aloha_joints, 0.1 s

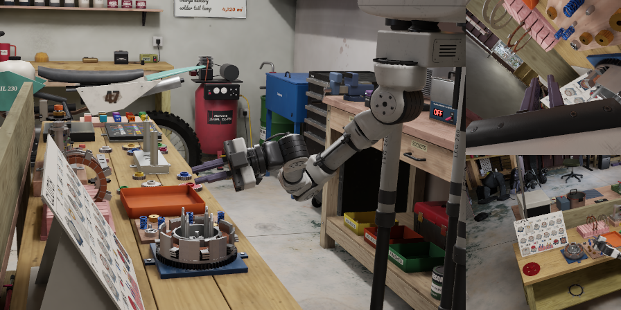R joints 70 45 -93 136 -16 -85 -1, 763 -35 142, 92 -30 -25, -4 56 -83, 16. Torso joints 673. Base. Camera 1329 1306 511, -43 -88 -22, -90 43 2
[1.225, 0.792, -1.615, 2.381, -0.280, -1.480, -0.010, 0.14, 0.673, 0.000, 0.000, 0.000]

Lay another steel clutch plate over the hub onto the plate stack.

[1.270, 0.769, -1.496, 2.333, -0.133, -1.418, 0.038, 0.14, 0.673, 0.000, 0.000, 0.000]
